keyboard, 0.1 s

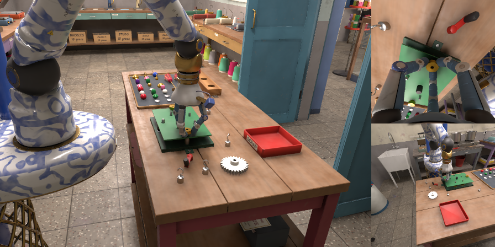R 11 393 767, 0 100 1, -99 0 -15, 20, tips 0 -19 146, 14 8 146, -16 10 146. Base. Camera 1300, 1 44 90, 100 -2 0

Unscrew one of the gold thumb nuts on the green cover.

> d1 w1 q6 x15
